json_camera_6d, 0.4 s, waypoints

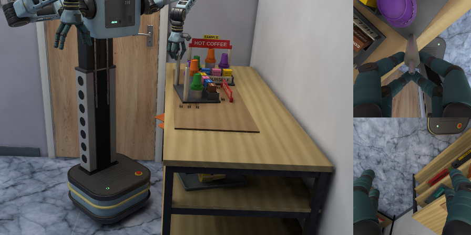R -414 -298 1460, -5 92 39, 67 -25 69, 112, tips 19 -66 131, 19 66 131, -19 66 131, -19 -66 131. L -5 -323 1930, -6 92 39, -67 25 -70, 16, tips 19 16 130, 19 -17 130, -19 -5 131, -19 5 131. Base. Camera 619, 6 -92 -39
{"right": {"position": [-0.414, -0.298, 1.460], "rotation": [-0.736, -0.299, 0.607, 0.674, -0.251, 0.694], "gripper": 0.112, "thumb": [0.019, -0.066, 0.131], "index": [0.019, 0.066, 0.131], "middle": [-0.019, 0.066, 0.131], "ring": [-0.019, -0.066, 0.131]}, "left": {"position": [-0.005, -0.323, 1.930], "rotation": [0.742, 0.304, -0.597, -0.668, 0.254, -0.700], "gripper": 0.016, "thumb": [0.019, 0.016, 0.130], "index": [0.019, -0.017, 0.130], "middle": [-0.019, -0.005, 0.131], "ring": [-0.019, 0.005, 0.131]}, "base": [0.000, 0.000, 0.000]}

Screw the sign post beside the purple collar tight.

{"right": {"position": [-0.414, -0.298, 1.460], "rotation": [-0.736, -0.299, 0.607, 0.674, -0.250, 0.695], "gripper": 0.112, "thumb": [0.019, -0.066, 0.131], "index": [0.019, 0.066, 0.131], "middle": [-0.019, 0.066, 0.131], "ring": [-0.019, -0.066, 0.131]}, "left": {"position": [-0.001, -0.325, 1.932], "rotation": [0.544, 0.357, -0.760, -0.837, 0.170, -0.520], "gripper": 0.001, "thumb": [0.019, -0.006, 0.119], "index": [0.019, 0.015, 0.112], "middle": [-0.019, 0.026, 0.108], "ring": [-0.019, -0.026, 0.108]}, "base": [0.000, 0.000, 0.000]}
